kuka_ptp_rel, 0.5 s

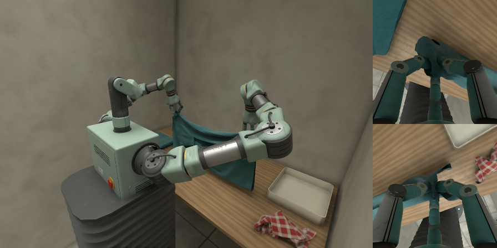R joints 125 52 -98 97 -118 112 -22, 534 -314 1186, 35 0 -94, -81 -50 -31, 3, tips 0 -11 144, 8 3 143, -8 4 143. L joints 113 45 -85 98 -127 120 -17, 542 247 1160, 31 0 -95, 82 -50 27, 4, tips 0 12 144, 8 -5 142, -8 -4 143. Torso joints 356. Base. Camera -254 -624 1531, 67 65 -36, 70 -71 2

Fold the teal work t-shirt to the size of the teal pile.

R: PTP_REL {A1 0.62, A2 -0.28, A3 -0.35, A4 -0.49, A5 0.32, A6 1.01, A7 -0.80}
R: GRIP(15.1)
R: SET_index({index_x -0.1, index_y -1.1, index_z -0.7})
L: PTP_REL {A1 3.88, A2 1.00, A3 -0.33, A4 -0.59, A5 0.72, A6 2.12, A7 -2.57}
L: GRIP(13.7)
